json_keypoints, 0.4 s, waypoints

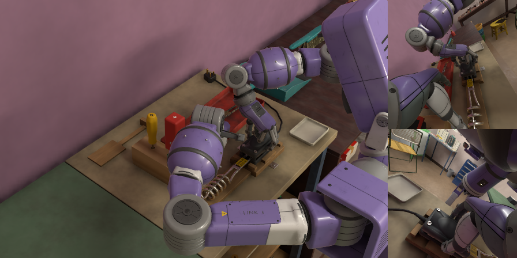R 467 -91 916, 1 0 -100, -100 -5 -1, 55, tips 16 9 124, 24 79 125, 7 79 125, -10 44 55. L 481 87 975, 1 0 -100, -47 88 -1, 66, tips 15 8 124, 16 -102 125, 6 -43 74, -10 -40 66. Base. Camera -154 909 1926, 51 -57 -64, -74 -68 2
{"right": {"points": [465.9, -91.5, 1036.1, 504.1, -89.2, 916.4, 429.7, -93.2, 915.8], "thumb": [15.8, 9.2, 124.4], "index": [23.6, 78.7, 124.9], "middle": [6.6, 78.6, 125.0], "ring": [-10.2, 43.5, 55.5]}, "left": {"points": [480.0, 87.1, 1094.9, 460.6, 124.5, 974.6, 500.8, 48.7, 975.2], "thumb": [15.4, 8.2, 124.2], "index": [15.6, -101.8, 125.1], "middle": [6.1, -43.5, 74.0], "ring": [-10.1, -40.3, 65.9]}, "base": [0.0, 0.0, 0.000]}

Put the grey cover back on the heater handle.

{"right": {"points": [467.0, -91.4, 1034.6, 497.8, -89.7, 914.8, 438.0, -92.9, 914.3], "thumb": [17.2, 32.0, 121.4], "index": [22.5, 66.8, 123.4], "middle": [6.3, 66.3, 122.1], "ring": [-10.2, 43.6, 55.4]}, "left": {"points": [479.8, 87.1, 1094.9, 460.4, 124.5, 974.7, 500.6, 48.7, 975.2], "thumb": [15.4, 8.0, 124.3], "index": [15.7, -101.6, 125.0], "middle": [6.1, -43.7, 73.8], "ring": [-10.1, -40.3, 66.0]}}
